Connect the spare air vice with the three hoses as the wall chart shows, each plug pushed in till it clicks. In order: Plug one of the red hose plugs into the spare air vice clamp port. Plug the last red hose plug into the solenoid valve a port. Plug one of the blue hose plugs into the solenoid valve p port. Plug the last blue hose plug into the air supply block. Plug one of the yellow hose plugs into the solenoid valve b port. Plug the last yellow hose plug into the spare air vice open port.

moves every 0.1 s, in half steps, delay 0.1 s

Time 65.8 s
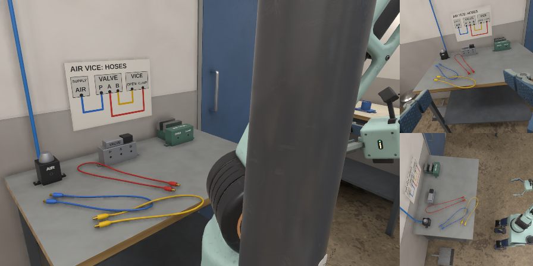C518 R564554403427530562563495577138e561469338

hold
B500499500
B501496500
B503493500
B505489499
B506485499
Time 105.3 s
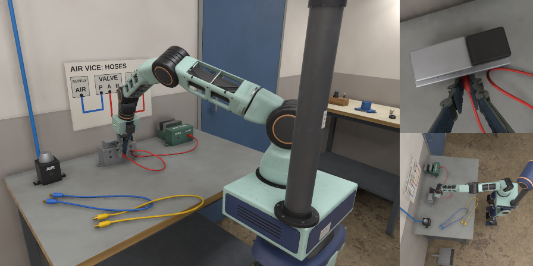C518 R418618534480596522573499568015e481518454

hold
hold
R500498498
R503488497
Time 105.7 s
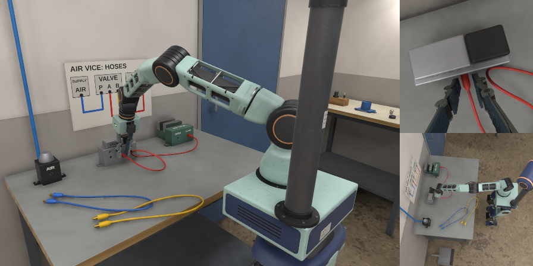C518 R418618534481596521573500568028e481518454

R506474491502498500500
R508454477503492503500
R506440460505486505500
R490450432508478508500
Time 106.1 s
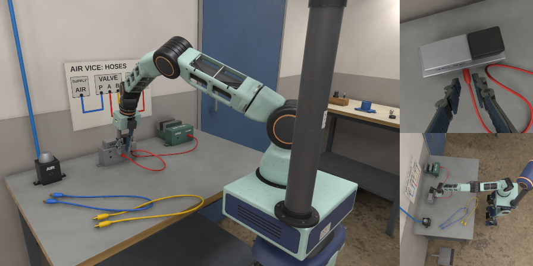C518 R420611530478595522570500571028e482512451

R474474411510472511500
R461490400511468513500
R458496401509468515500
R457498399507468514500
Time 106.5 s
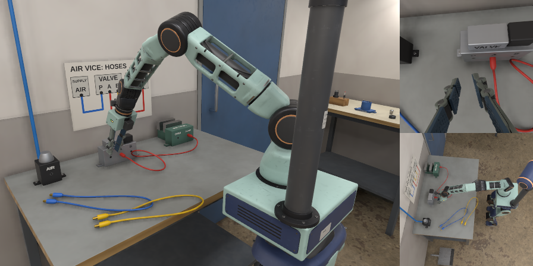C518 R414606511464591523554499584028e488496441

R459498399506468516500
R459502399506468516500
R460506402504468517500
R460516402502468517500
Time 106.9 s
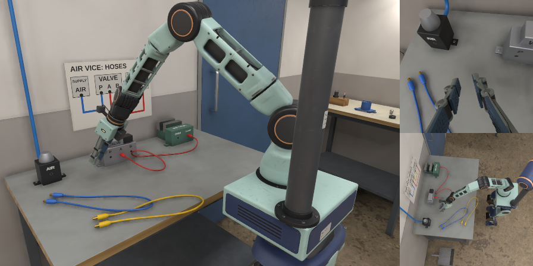C518 R405606489449584518532499595028e494488441

R461522406502470517500
R463532415500472516500
R468534430501476515500
R478528455499484512500
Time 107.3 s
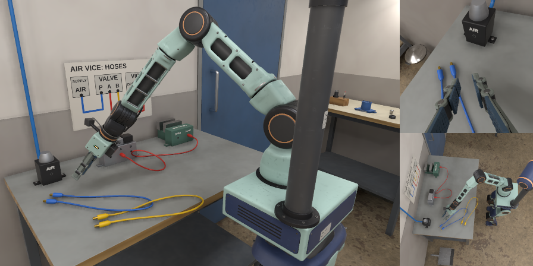C518 R397612469437578507511499599028e500492458

R486520472498490508500
R495510488
hold
R500502500
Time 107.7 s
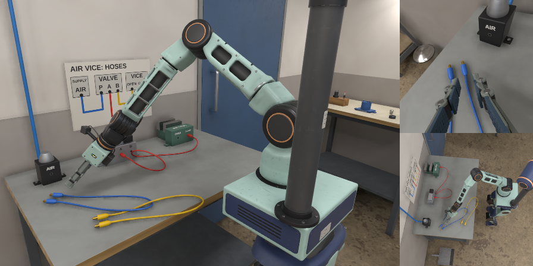C518 R394615464434575503505500600028e501500468

hold
hold
hold
R492506500
R480514499
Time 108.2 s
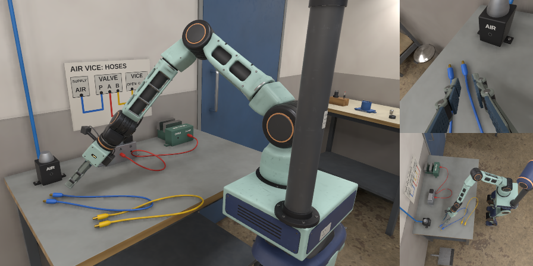C518 R394616464434575503504500600028e501500468

R463526499
R453534499
R457536498
R467532498
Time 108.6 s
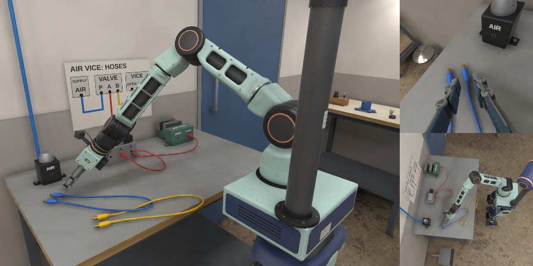C518 R387621464434575503504500600028e495506466

R479526501
R485522503
R492514500
R498506500
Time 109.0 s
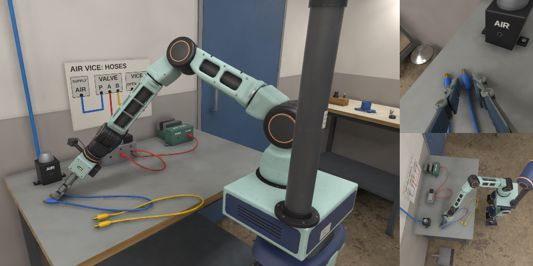C518 R382627464434575503504500600028e490512464

R498506500500500500490
R500506500500500500490
R500506500500500500490
R501506502500500500482
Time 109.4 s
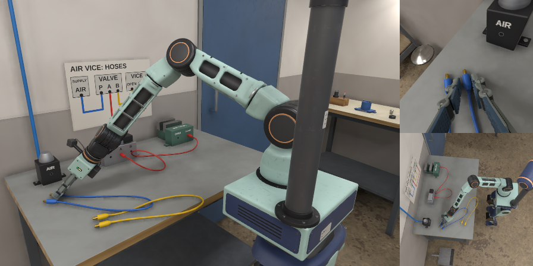C518 R381627463433575503504500600019e489513465

hold
hold
hold
hold
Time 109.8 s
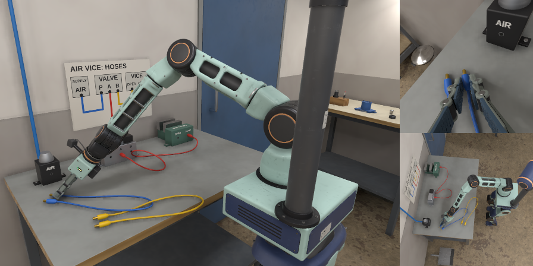C518 R381627463433574503504500600015e490513465

hold
hold
R502492500500502498500
R501476502500506498500
R505448505500512500500
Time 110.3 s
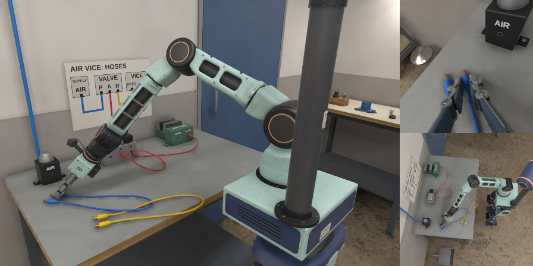C518 R381626464434575503505500600015e490512464

R514428518500520500500
R536434540500526500500e519428455
R555454563500530500500e530440477
R567476578500532500500e537460507
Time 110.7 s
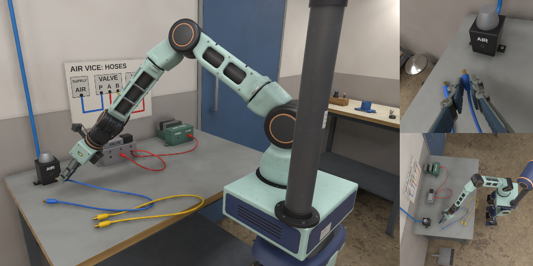C518 R387613470435574514521500598015e492500456

R572494584500532498500e537476524
R571502581500528498500e534484529
R573502582500528500500e533486527
R572502584500530500500
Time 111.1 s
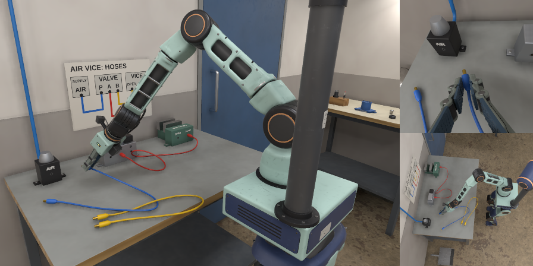C518 R402611487439574528542500591015e501493461

R572504584500530500500
R564508584500530500500
R552512583500528498500
R523524574500526498500
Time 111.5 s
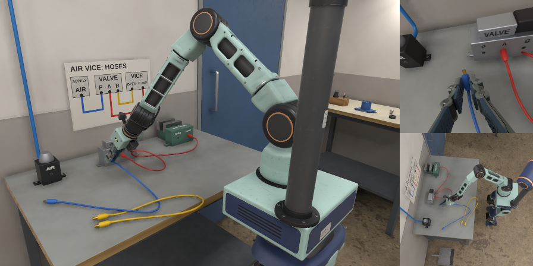C518 R417612506447574541562501579015e507492466

R495534561502522500500
R484532539502516500500
R486522523500510500500
R490508508500504500500
